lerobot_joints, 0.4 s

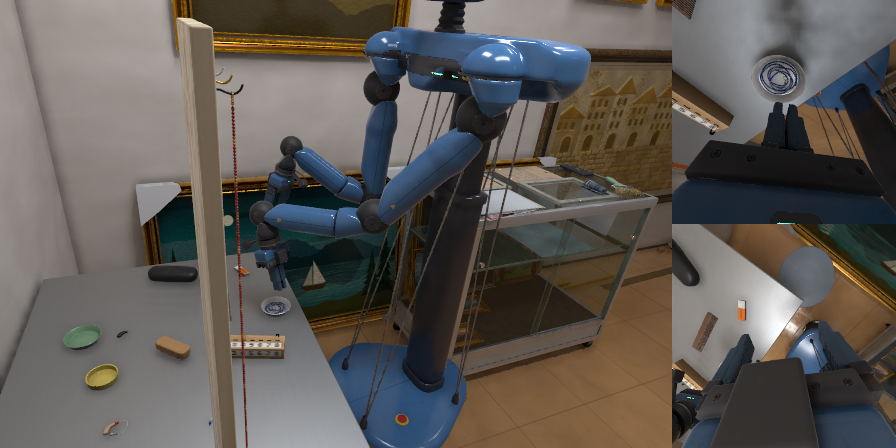R joints 26 -6 132 0 -112 27, 381 -362 200, 23 -10 -97, -78 -61 -12, 94. L joints -38 32 58 -8 -106 152, 476 -55 85, -13 28 -95, -91 -42 0, 7. Torso joints 700. Camera 862 958 823, -44 -79 -44, -89 46 6
{"right_j1.pos": 26.2, "right_j2.pos": -5.8, "right_j3.pos": 131.9, "right_j4.pos": 0.4, "right_j5.pos": -111.7, "right_j6.pos": 26.7, "right_grip.pos": 100, "left_j1.pos": -38.1, "left_j2.pos": 31.9, "left_j3.pos": 57.9, "left_j4.pos": -8.4, "left_j5.pos": -105.8, "left_j6.pos": 152.0, "left_grip.pos": 8, "t1.pos": 699.7}

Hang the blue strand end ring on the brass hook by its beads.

{"right_j1.pos": 26.2, "right_j2.pos": -5.9, "right_j3.pos": 131.9, "right_j4.pos": 0.4, "right_j5.pos": -111.5, "right_j6.pos": 26.7, "right_grip.pos": 100, "left_j1.pos": -38.0, "left_j2.pos": 31.9, "left_j3.pos": 56.2, "left_j4.pos": -8.4, "left_j5.pos": -104.1, "left_j6.pos": 152.1, "left_grip.pos": 9, "t1.pos": 699.7}
